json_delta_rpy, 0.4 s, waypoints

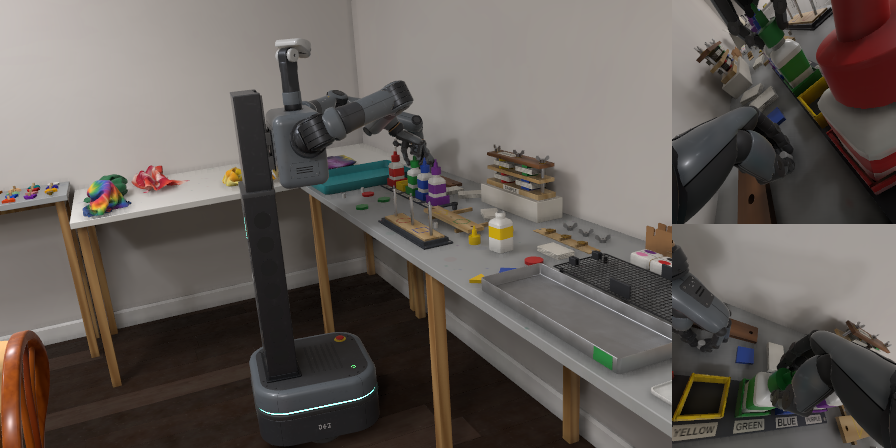R 519 143 133, 1 0 -100, 95 -32 1, 28, tips 16 24 123, 25 68 124, 6 69 125, -14 43 57. L 600 282 19, 1 0 -100, -14 99 0, 4, tips 17 -36 123, 24 -57 124, 6 -57 124, -14 -42 57. Base. Camera -246 -2224 669, 17 94 -29, 97 -21 -10

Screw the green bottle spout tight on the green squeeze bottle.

{"right": {"position": {"x": -0.3, "y": 0.0, "z": 0.2}, "rotation": {"roll": -0.4, "pitch": -0.2, "yaw": -13.4}, "grip": 0.31, "thumb": {"thumb_x": 0.1, "thumb_y": -1.0, "thumb_z": 0.0}, "index": {"index_x": 0.0, "index_y": 1.1, "index_z": 0.1}, "middle": {"middle_x": 0.0, "middle_y": 1.0, "middle_z": 0.0}, "ring": {"ring_x": 0.2, "ring_y": -0.7, "ring_z": -0.4}}, "left": {"position": {"x": 0.2, "y": -0.2, "z": 0.0}, "grip": 0.00, "thumb": {"thumb_x": 0.5, "thumb_y": -9.1, "thumb_z": -3.0}, "index": {"index_x": 0.0, "index_y": 5.1, "index_z": -2.0}, "middle": {"middle_x": 0.0, "middle_y": 4.7, "middle_z": -2.3}, "ring": {"ring_x": 0.2, "ring_y": 0.7, "ring_z": 0.5}}}
